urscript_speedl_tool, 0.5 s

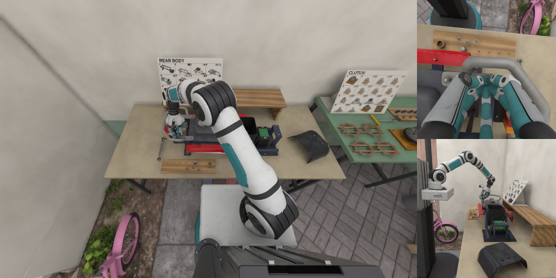R -189 709 482, 0 93 -36, -65 27 71, 4, tips 0 -13 145, 12 -3 146, 5 7 145, -5 6 146, -10 -1 147. Base. Head 0 57. Camera 906, 0 84 54, 100 0 0

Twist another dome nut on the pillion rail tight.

speedl(in_tool([0.000, 0.000, 0.001, 0.01, 0.00, 1.92]), a=5)
rq_move(255)
set_thumb([0.000, -0.001, 0.002])
set_index([0.004, -0.001, 0.003])
set_middle([0.001, 0.004, 0.004])
set_ring([-0.002, 0.003, 0.003])
set_little([-0.001, -0.001, 0.001])
set_base([0.000, 0.000, 0.000])
set_head([0.00, 0.00])
